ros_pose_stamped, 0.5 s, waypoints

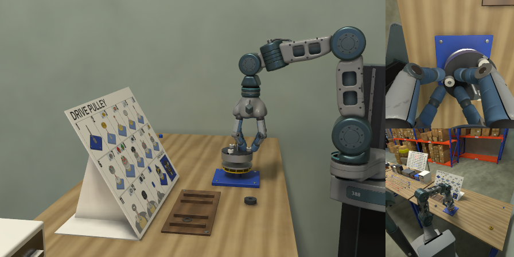R 286 -338 119, 0 0 -100, -38 -92 0, 29, tips 0 -24 158, 23 0 157, 0 24 157, -24 0 158. Base. Camera 1599 252 473, -83 -51 -21, -52 85 1
pose: {position: {x: 0.2862, y: -0.3380, z: 0.1194}, orientation: {x: -0.981, y: 0.195, z: 0.003, w: 0.001}}
gripper: {position: 0.0291}
thumb: {thumb_x: 0.0000, thumb_y: -0.0241, thumb_z: 0.1575}
index: {index_x: 0.0234, index_y: 0.0000, index_z: 0.1574}
middle: {middle_x: 0.0000, middle_y: 0.0239, middle_z: 0.1573}
ring: {ring_x: -0.0236, ring_y: 0.0000, ring_z: 0.1577}
base: {forward: 0.0000, left: 0.0000, turn_left: 0.000}

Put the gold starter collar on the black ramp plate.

pose: {position: {x: 0.2858, y: -0.3379, z: 0.1716}, orientation: {x: -0.981, y: 0.195, z: 0.003, w: 0.000}}
gripper: {position: 0.0293}
thumb: {thumb_x: 0.0000, thumb_y: -0.0246, thumb_z: 0.1575}
index: {index_x: 0.0237, index_y: 0.0000, index_z: 0.1575}
middle: {middle_x: 0.0000, middle_y: 0.0240, middle_z: 0.1572}
ring: {ring_x: -0.0241, ring_y: 0.0000, ring_z: 0.1577}
